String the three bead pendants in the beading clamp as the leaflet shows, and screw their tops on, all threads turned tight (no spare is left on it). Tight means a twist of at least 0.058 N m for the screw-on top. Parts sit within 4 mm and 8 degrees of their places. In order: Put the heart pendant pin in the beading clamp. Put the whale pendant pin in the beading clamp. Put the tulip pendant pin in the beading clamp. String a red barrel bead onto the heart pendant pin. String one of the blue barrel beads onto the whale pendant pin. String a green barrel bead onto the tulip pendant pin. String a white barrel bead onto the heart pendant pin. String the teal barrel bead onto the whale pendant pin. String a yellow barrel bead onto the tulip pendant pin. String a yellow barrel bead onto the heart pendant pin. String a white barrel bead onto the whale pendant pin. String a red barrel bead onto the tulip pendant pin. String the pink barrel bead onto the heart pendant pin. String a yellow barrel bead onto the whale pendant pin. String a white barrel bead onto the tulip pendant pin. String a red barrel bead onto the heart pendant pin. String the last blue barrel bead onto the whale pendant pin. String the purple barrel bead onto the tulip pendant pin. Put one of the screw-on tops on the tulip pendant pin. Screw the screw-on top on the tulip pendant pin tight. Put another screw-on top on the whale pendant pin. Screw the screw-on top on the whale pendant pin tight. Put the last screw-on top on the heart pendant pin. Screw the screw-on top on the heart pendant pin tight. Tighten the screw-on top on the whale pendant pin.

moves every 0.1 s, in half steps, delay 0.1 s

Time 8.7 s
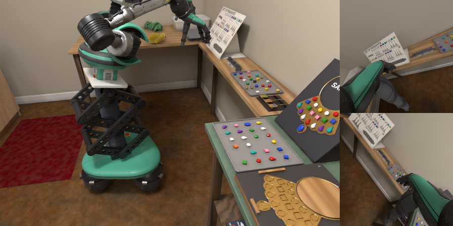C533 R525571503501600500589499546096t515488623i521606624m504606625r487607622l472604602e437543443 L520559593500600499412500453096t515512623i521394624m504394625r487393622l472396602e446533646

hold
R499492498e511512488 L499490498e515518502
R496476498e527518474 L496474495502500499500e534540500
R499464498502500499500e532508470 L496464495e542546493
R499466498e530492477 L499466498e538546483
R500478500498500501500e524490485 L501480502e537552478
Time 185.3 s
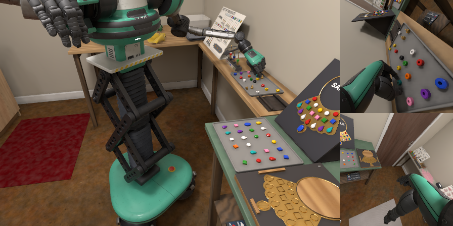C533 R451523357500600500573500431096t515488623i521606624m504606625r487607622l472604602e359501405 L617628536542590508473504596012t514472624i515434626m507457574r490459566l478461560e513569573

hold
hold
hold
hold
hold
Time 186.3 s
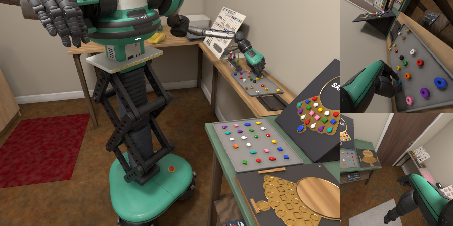C533 R451523357500600500573500431096t515488623i521606624m504606625r487607622l472604602e359501405 L617628536542590507473505596005t514468625i516440626m507457574r490459566l478461560e512569573

Lt501494498i500505498m500500498r500500498l501500498
Lm500500497r500500497
Ll500500497
Lt502495499m500500497r500500497
hold
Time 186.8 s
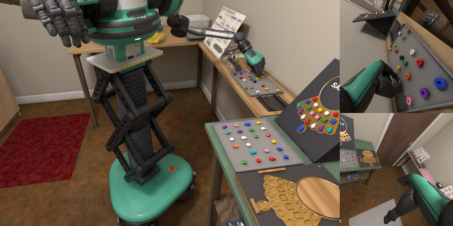C533 R451523357500600500573500431096t515488623i521606624m504606625r487607622l472604602e359501405 L617628536542590507473505596004t513468625i516441626m507457571r490459563l479461557e512569573

L502498499
L502488499
L500476500
L500470500
L500472500
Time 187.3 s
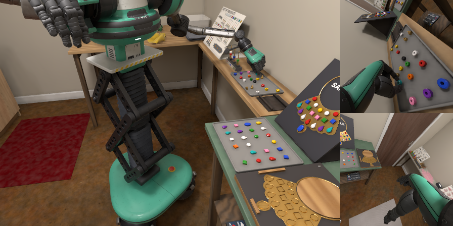C533 R451523357500600500573500431096t515488623i521606624m504606625r487607622l472604602e359502405 L617624536542590507473505596004t515468625i516441626m507457570r490459562l478461556e512568574

L500484500
hold
hold
hold
L495486512
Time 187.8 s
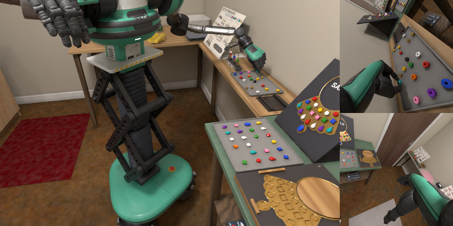C533 R451523357500600500573500431096t515488623i521606624m504606625r487607622l472604602e359502405 L617622536542591507473505596004t515468625i516441626m507457570r490459562l478461556e512567575

L487470525500498500500
L476456539
L470442550500496500500
L468434557501494502500
L467432560501494502500
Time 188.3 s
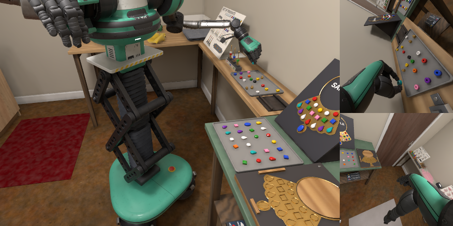C533 R451523357500600500573500431096t515488623i521606624m504606625r487607622l472604602e359501405 L610609547542590509470505595004t515468625i516441626m507457570r490459562l478461556e503563579

L467436563500496500500
L466444567500496500500
L465464576501496502500
L463482582501496502500
L463494585500496500500t500494498m500500499l501499499e469506495
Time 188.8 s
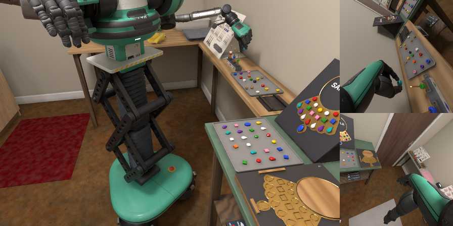C533 R451523357500600500573500431096t515488623i521606624m504606625r487607622l472604602e359501405 L600596567542590510467505594004t515468625i516441626m507457570r490459562l478461556e492560582

L466500583e478516487
L477506559
L488508535501498502500
L496506517
L498502507
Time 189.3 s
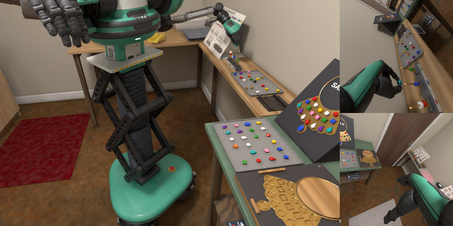C533 R451523357500600500573500431096t515488623i521606624m504606625r487607622l472604602e359501405 L595598581541590511465505594004t514467624i516440626m507456569r490459562l479460556e489562580

hold
L500500500
hold
hold
hold
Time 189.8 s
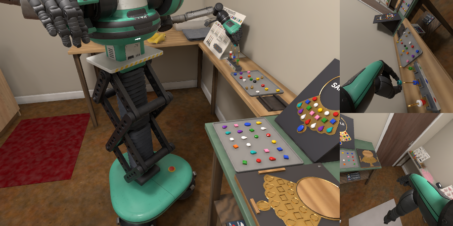C533 R451523357500600500573500431096t515488623i521606624m504606625r487607622l472604602e359501405 L595598581541590511465504593004t514467624i516440626m507456569r490459562l479460556e489562580

hold
hold
L500508500
L500516500
L500516500
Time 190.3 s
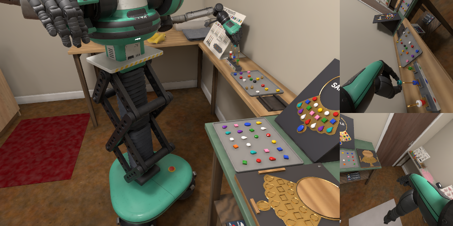C533 R451523357500600500573500431096t515488623i521606624m504606625r487607622l472604602e359501405 L595600581541590511465504594004t514467624i516440626m507456569r490459562l479460556e489562580

L500512500
L500508500
hold
hold
hold
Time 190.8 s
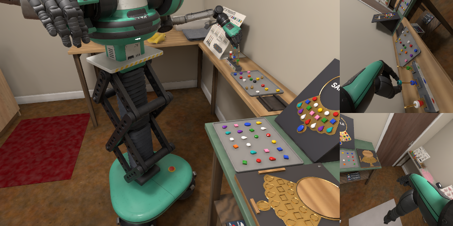C533 R451523357500600500573500431096t515488623i521606624m504606625r487607622l472604602e359501405 L595601581541590511465504593004t514467624i516440626m507456569r490459562l479460556e489563579

hold
L500516500
L498532501
L500542500
L500544497
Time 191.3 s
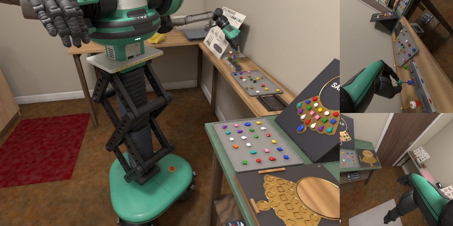C533 R451523357500600500573500431096t515488623i521606624m504606625r487607622l472604602e359501405 L595607581541590511465504594004t514467624i516440626m507456569r490459562l479460556e489565578

L499536498
L499524498t500496499i500504499
L500510500t500499500i500501500
Lt500501500i500499500
Li500499500
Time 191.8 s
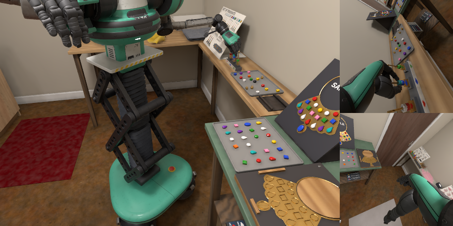C533 R451523357500600500573500431096t515488623i521606624m504606625r487607622l472604602e359501405 L595613581541590511465504593005t513468625i515440626m507456569r490459562l479460556e489567577

Lt501502500i500498500
Lt501502500i500497500
Lt500504500i499496500
Lt500502500i499496500m500500502r500500501l500500501
Lt501501500r500500502l500500502
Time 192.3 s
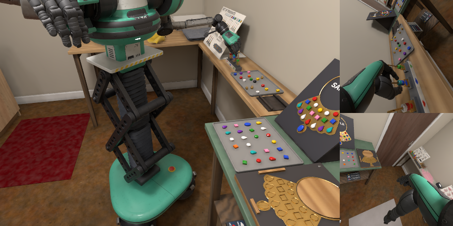C533 R451523357500600500573500431096t515488623i521606624m504606625r487607622l472604602e359501405 L595613581541590511465504593011t514472625i515436626m507457569r490459562l479460556e489567577

Lm500500502l500501503
L500496500m500500502r500500502
L500478500m499500502r500500502
L500458500m499500502l500500501
L501436502m500500502
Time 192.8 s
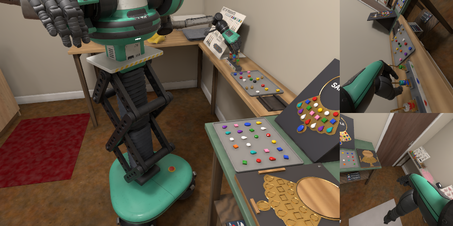C533 R451523357500600500573500431096t515488623i521606624m504606625r487607622l472604602e359501405 L595608581541590511465504593012t515472624i515434626m506457573r491459565l479461559e489565578

L502424496
L509434477m500500501
L516456452r500500501
L525480425e514496504
L532494406e521500503
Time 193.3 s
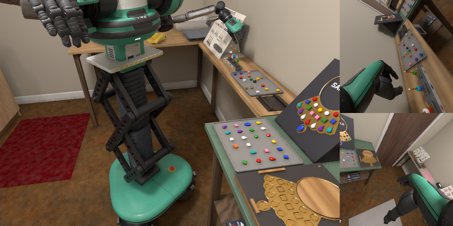C533 R451523357500600500573500431096t515488623i521606624m504606625r487607622l472604602e359501405 L598594571541590512465504593012t515472624i515434626m506457574r491459566l479461559e491562580

L532502400e528504499
L532508400e533508495
L532520403497500500500e536510493
L532532406
L531538407
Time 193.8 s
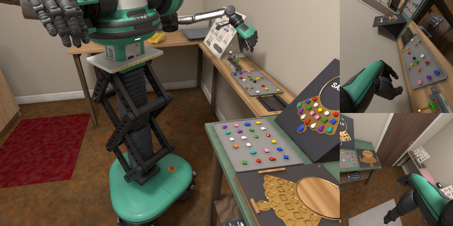C533 R451523357500600500573500431096t515488623i521606624m504606625r487607622l472604602e359502405 L607599545540591511464504593012t515472624i515434626m506457574r491459566l479461559e500564579

L530540410
L525546422
L520552438
L513560460
L507564481
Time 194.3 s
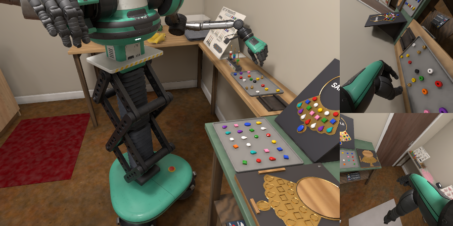C533 R451523357500600500573500431096t515488623i521606624m504606625r487607622l472604602e359502405 L613612526540591511464504593012t515472624i515434626m506457574r491459566l479461559e510568574

L502558493
L499544498
L498526501
L500510500
L500502500
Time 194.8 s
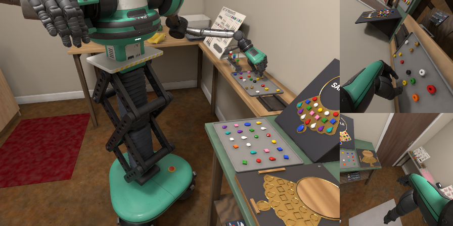C533 R451523357500600500573500431096t515488623i521606624m504606625r487607622l472604602e359502405 L614622525541591511464505593012t515472624i515434626m506457574r491459566l479461559e510571572

hold
hold
hold
hold
L500502500
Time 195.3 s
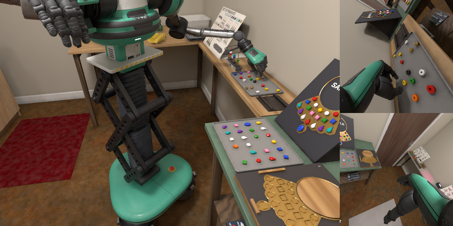C533 R451523357500600500573500431096t515488623i521606624m504606625r487607622l472604602e359502405 L614622525541591511464505593012t515472624i515434626m506457574r491459566l479461559e510571572

L500508500
L500510500
L500510500502500499500
L500510500
L500512500
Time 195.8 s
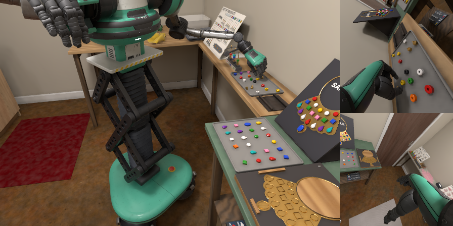C533 R451523357500600500573500431096t515488623i521606624m504606625r487607622l472604602e359502405 L614625525541590512464504593012t515472624i515434626m506457574r491459566l479461559e510571571

L500512500
L500510500
L501510502
L501508502
L500508500
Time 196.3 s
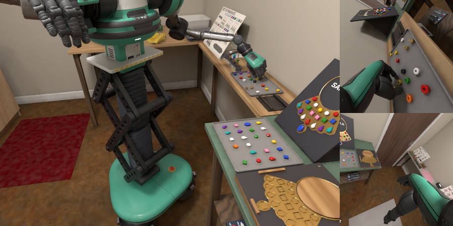C533 R451523357500600500573500431096t515488623i521606624m504606625r487607622l472604602e359502405 L614628525541590512464504593012t515472624i515434626m506457574r491459566l479461559e510572571

L500508500
L500498500
hold
hold
hold
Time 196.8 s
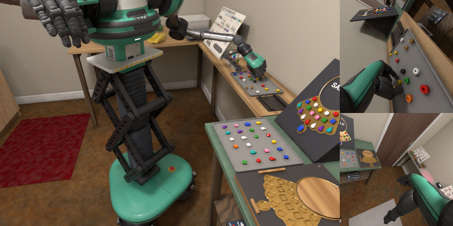C533 R451523357500600500573500431096t515488623i521606624m504606625r487607622l472604602e359502405 L614628525541590512464504593012t515472624i515434626m506457574r491459566l479461559e510572571

hold
hold
L500500500
L502502499t500497500i500505500
Lt500495500i501507500
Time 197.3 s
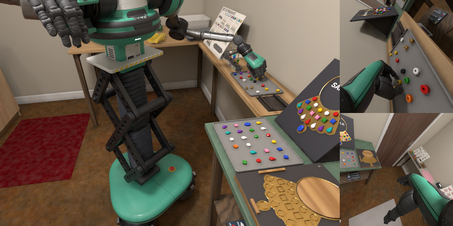C533 R451523357500600500573500431096t515488623i521606624m504606625r487607622l472604602e359502405 L614628525541590512464504593011t515472625i515435626m506457574r491459566l479461559e510572571

Li501507500
Lt501495500i501508500
Lt501499499i501503499
Lt501496499i501506498m500500499r500500499l500500499
Li501504498m500500497r499500497l500500498
